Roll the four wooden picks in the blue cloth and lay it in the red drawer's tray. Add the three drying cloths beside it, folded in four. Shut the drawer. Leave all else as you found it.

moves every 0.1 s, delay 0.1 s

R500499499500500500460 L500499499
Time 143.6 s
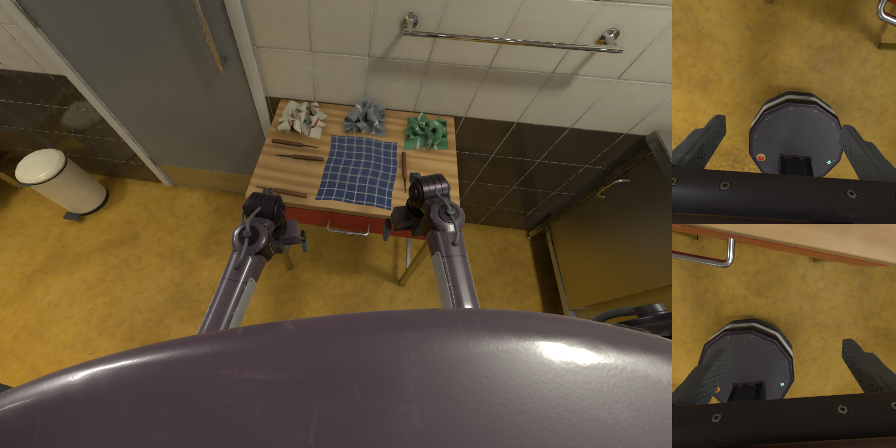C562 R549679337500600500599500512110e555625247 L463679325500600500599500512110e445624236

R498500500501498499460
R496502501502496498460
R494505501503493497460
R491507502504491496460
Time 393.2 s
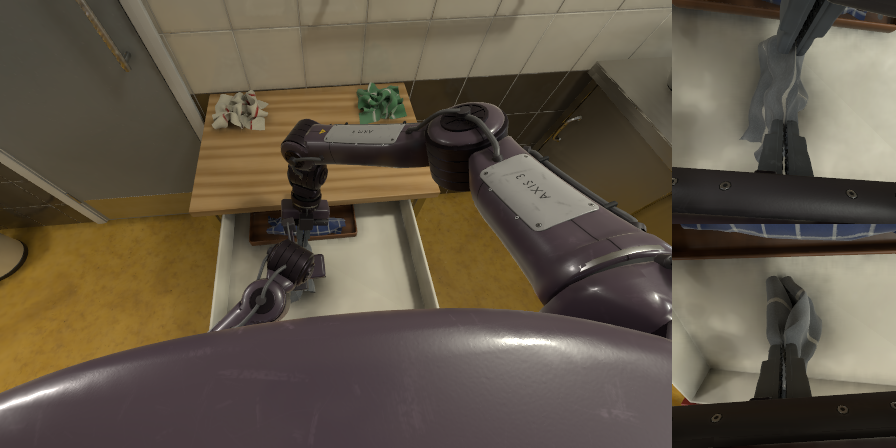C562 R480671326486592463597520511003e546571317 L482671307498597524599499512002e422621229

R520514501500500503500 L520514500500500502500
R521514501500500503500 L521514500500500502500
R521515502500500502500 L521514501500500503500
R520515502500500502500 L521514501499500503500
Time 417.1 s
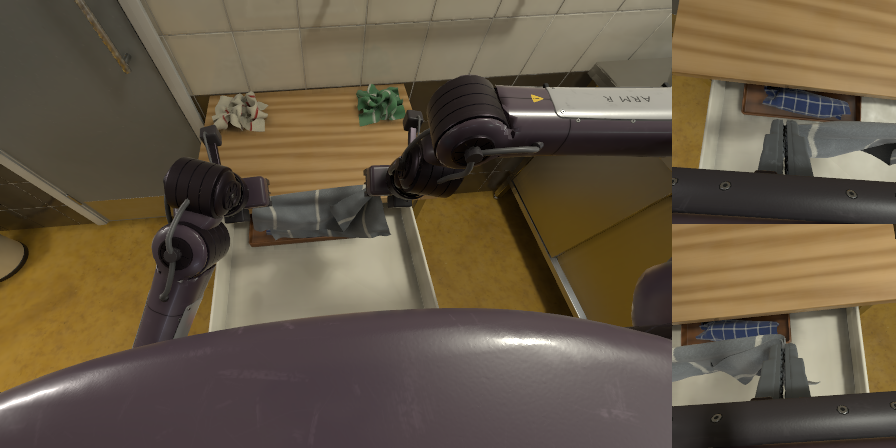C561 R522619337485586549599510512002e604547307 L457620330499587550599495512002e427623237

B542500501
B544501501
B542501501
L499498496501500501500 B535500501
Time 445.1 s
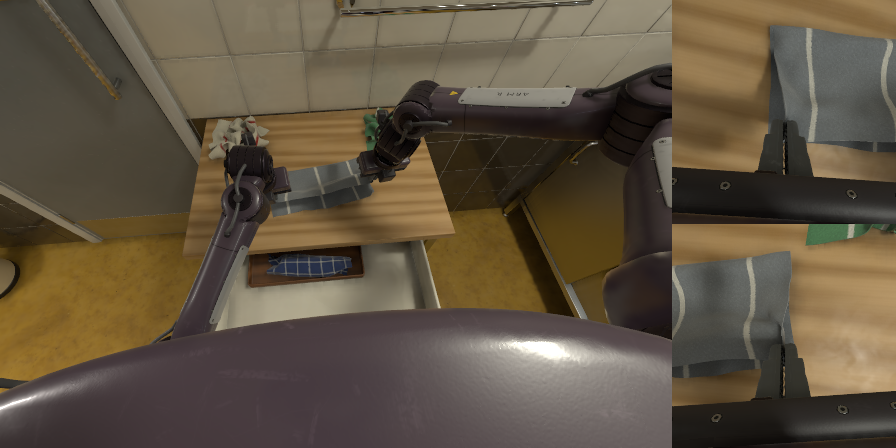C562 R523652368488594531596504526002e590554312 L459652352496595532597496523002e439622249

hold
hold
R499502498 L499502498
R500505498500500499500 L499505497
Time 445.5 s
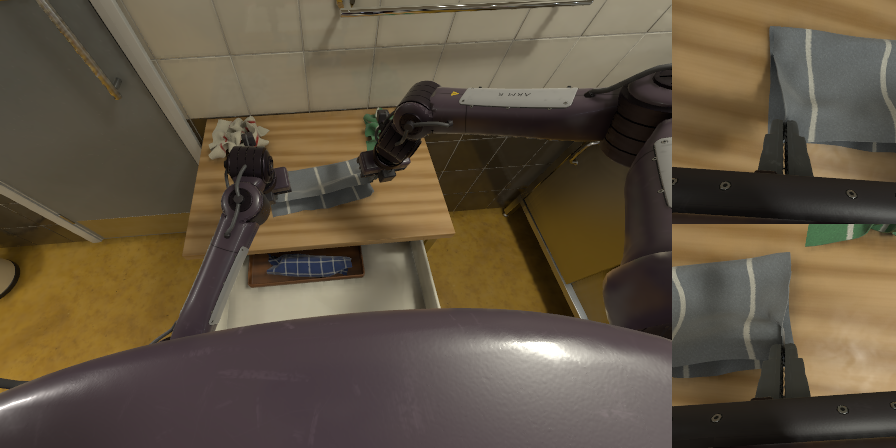C562 R523652368488594531596504526002e590554312 L459652352496594533597496522002e439622248

R500508497499500499500 L500508496
R500510497499500499500 L501509495499500499500
R501511497 L501511495
R501511497500500499500 L500511495499500500500
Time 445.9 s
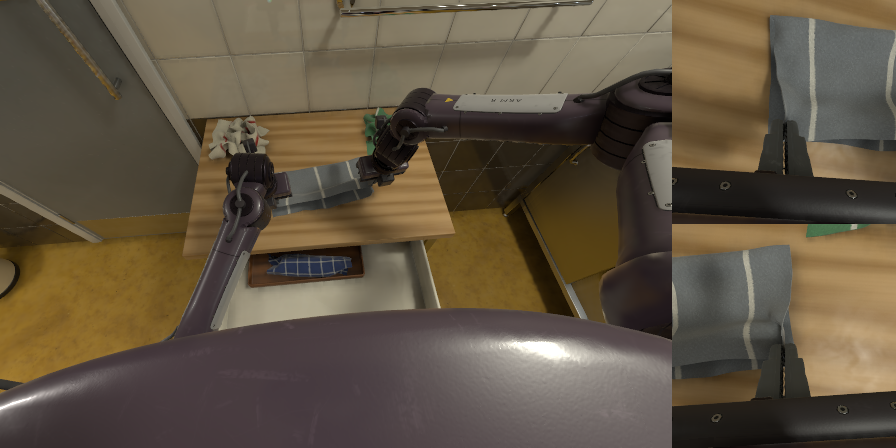C562 R524657367489595530596503526002e589556312 L459657350497595532597495523002e440623246

R500511496499500499500 L500511495
R500511496499500499500 L500511496
R500510498 L500511497499500500500
R501509498500500499500e493502503 L500510497
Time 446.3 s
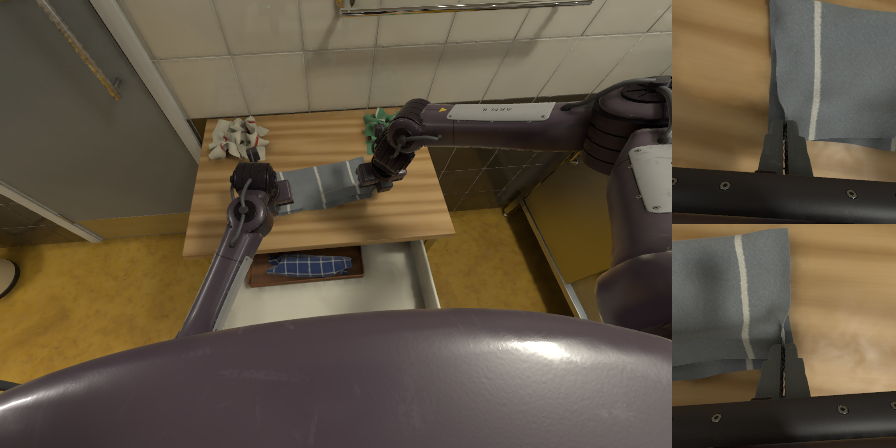C562 R524662367490595529596502526002e587559313 L459662349497595530597496523002e441623245

R501508497499500499500 L500507497
R500505497499500499500 L500505497
R500502495499501499500 L500502496499501500500
R500500494500503500500 L500501495
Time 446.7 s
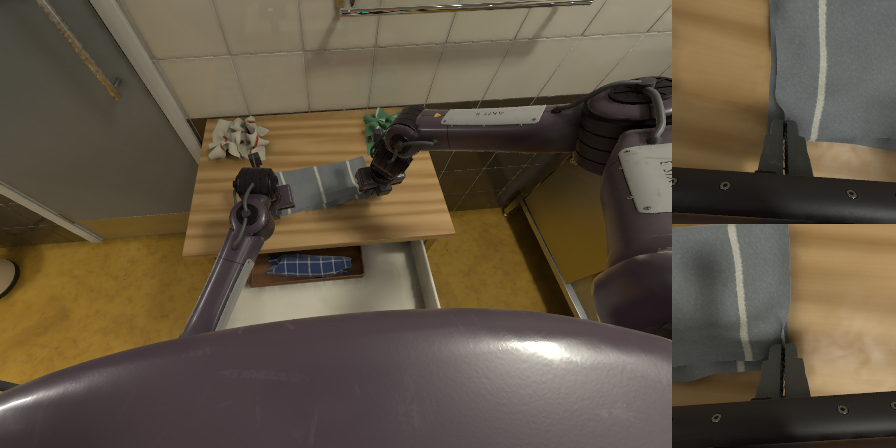C562 R524665365492596528597501526002e585559313 L460664348497596530597496522002e441623244

R501500491500503500500 L500500494500502501500
R502500489500503500500 L500500493500503501500
R502500486500503500500 L500500492500503501500
R502499484500503500500 L500500492500502501500
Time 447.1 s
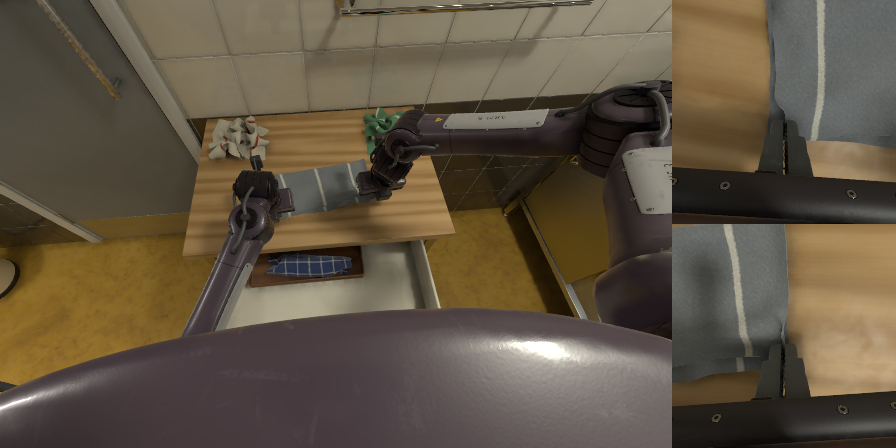C562 R525665361493596529598501521002e588560312 L460665345497595530598497518002e440624242

R502499483500503501500 L500500491500502501500
R502500482500503501500 L500500490500503500500
R502500481500503500500 L500500491
R502499482500502500500 L500500492499502501500
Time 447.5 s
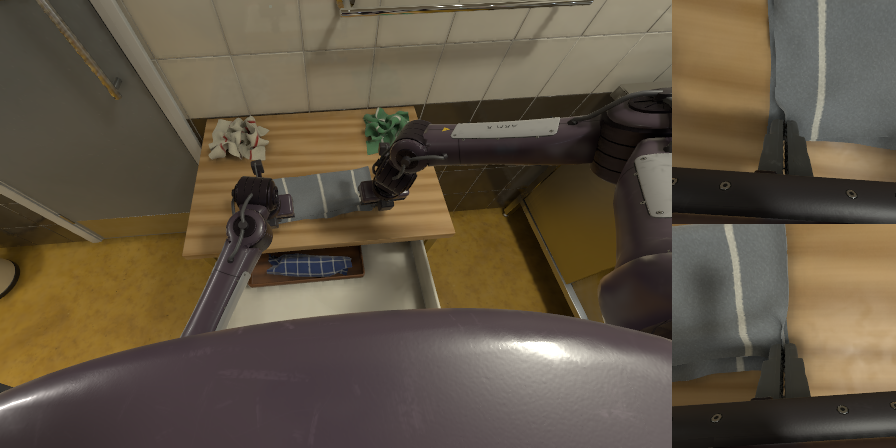C562 R526665354493595529599502517002e591561310 L460664342498595530599498515002e439624238

R502499485499502500500e502498499 L500501493
R501500489 L499500495
R500500494 L499500496
hold
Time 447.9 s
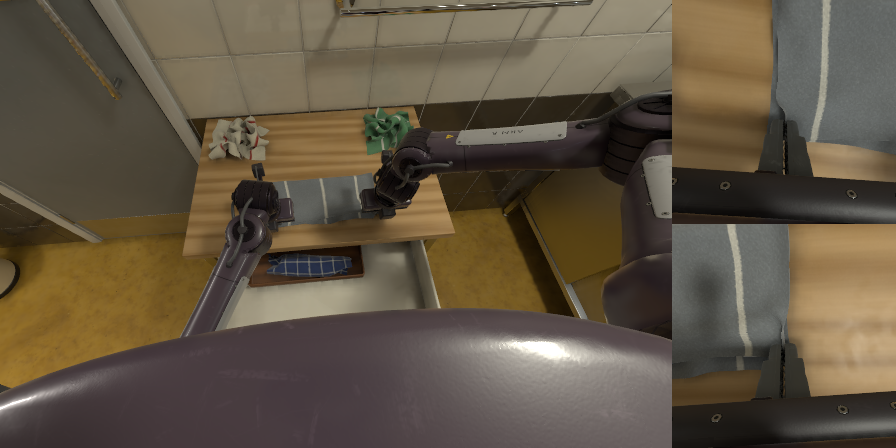C562 R527665349494596528599502515002e593560310 L460665340497596529599499514002e438624237

hold
hold
R500499499500500500524 L500500499500501500524
hold
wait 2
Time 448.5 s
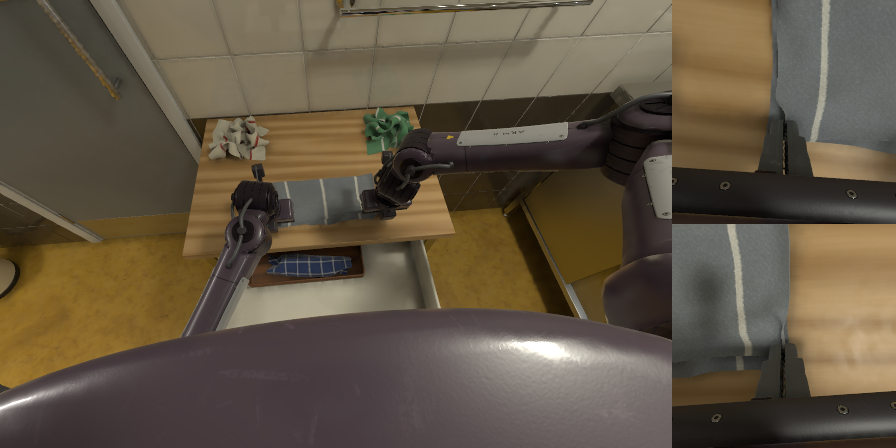C562 R527665349493596528599502515007e593560310 L460665340497596529599499513010e438624237

hold
hold
hold
hold
R500494500501500500518 L498493500501499500518
